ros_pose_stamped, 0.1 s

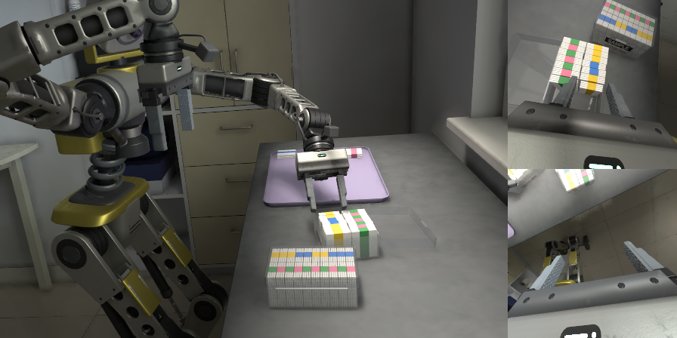R 316 -342 308, 0 0 -100, 0 -100 0, 110. L 542 -111 80, 20 -68 -71, -96 -28 0, 54. Base. Camera 664 -1103 518, -26 91 -33, 97 24 -8
right_pose: {position: {x: 0.3165, y: -0.3425, z: 0.3085}, orientation: {x: 1.000, y: 0.000, z: 0.000, w: 0.001}}
right_gripper: {position: 0.1100}
left_pose: {position: {x: 0.5421, y: -0.1111, z: 0.0796}, orientation: {x: 0.739, y: -0.554, z: 0.308, w: 0.229}}
left_gripper: {position: 0.0544}
base: {forward: 0.0000, left: 0.0000, turn_left: 0.000}

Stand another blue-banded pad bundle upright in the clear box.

left_pose: {position: {x: 0.5421, y: -0.1111, z: 0.0836}, orientation: {x: 0.739, y: -0.554, z: 0.308, w: 0.229}}
